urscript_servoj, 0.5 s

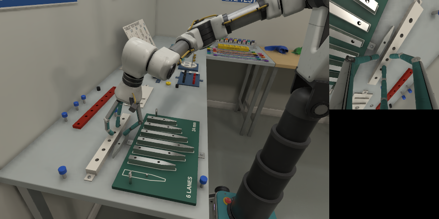R joints 61 9 -86 88 45 -86 81, 604 90 37, 27 -1 -96, 96 -4 27, 37, tips 0 -24 199, 22 13 200, -22 12 199. Torso joints 474. Base. Camera 378 591 473, 11 -84 -54, -98 -17 7
servoj([1.0615, 0.1644, -1.4977, 1.5348, 0.7891, -1.4935, 1.4140])
rq_move(201)
set_thumb([0.000, -0.024, 0.199])
set_index([0.022, 0.013, 0.200])
set_middle([-0.022, 0.012, 0.199])
set_torso([0.474])
set_base([0.000, 0.000, 0.0000])

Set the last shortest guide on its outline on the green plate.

servoj([1.0404, 0.2932, -1.4761, 1.6479, 0.7799, -1.4946, 1.3907])
rq_move(198)
set_thumb([0.000, -0.028, 0.200])
set_index([0.023, 0.013, 0.199])
